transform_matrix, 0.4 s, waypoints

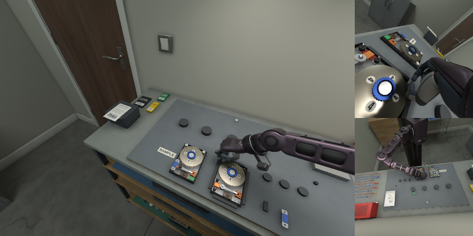R 435 -202 871, 3 9 -100, 50 86 9, 1, tips 16 28 91, 16 47 92, 5 38 53, -8 36 47, -18 35 43. Base. Camera 134 -7 1375, 73 -3 -68, -5 -100 0
matrix: -0.867 0.497 0.033 0.435 0.498 0.863 0.088 -0.202 0.015 0.093 -0.996 0.871; gripper: 0.001; thumb: 0.016 0.028 0.091; index: 0.016 0.047 0.092; middle: 0.005 0.038 0.053; ring: -0.008 0.036 0.047; little: -0.018 0.035 0.043
base: 0.000 0.000 0.000

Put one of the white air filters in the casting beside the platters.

matrix: -0.867 0.497 0.033 0.435 0.498 0.862 0.088 -0.202 0.015 0.093 -0.996 0.867; gripper: 0.000; thumb: 0.017 0.034 0.088; index: 0.017 0.041 0.090; little: -0.018 0.034 0.044
